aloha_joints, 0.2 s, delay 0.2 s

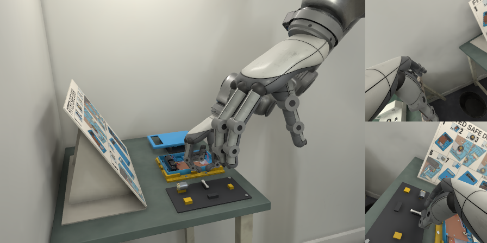R joints 8 36 -29 105 12 -61 58, 590 -302 46, 4 18 -98, 97 -24 0, 1, tips 18 38 122, 19 63 124, 7 47 79, -11 43 71. L joints 69 38 -62 92 -136 79 -113, 673 49 252, 0 0 -100, -100 0 0, 104, tips 9 10 133, 25 -112 135, 6 -113 135, -11 -113 131. Torso joints 856. Base. Camera 924 383 410, -36 -89 -29, -92 39 -4
[1.197, 0.663, -1.074, 1.612, -2.381, 1.377, -1.980, 1.00, 0.009, 0.010, 0.133, 0.025, -0.112, 0.135, 0.006, -0.113, 0.135, -0.011, -0.113, 0.131, 0.142, 0.631, -0.512, 1.826, 0.201, -1.069, 1.014, 0.01, 0.018, 0.038, 0.122, 0.019, 0.063, 0.124, 0.007, 0.047, 0.079, -0.011, 0.043, 0.071, 0.856, 0.000, 0.000, 0.000]

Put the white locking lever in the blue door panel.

[1.197, 0.663, -1.074, 1.612, -2.381, 1.376, -1.981, 1.00, 0.009, 0.010, 0.133, 0.025, -0.112, 0.135, 0.006, -0.113, 0.135, -0.011, -0.113, 0.131, 0.143, 0.614, -0.520, 1.799, 0.190, -1.044, 1.011, 0.01, 0.018, 0.039, 0.122, 0.018, 0.063, 0.124, 0.007, 0.047, 0.080, -0.011, 0.043, 0.071, 0.856, 0.000, 0.000, 0.000]
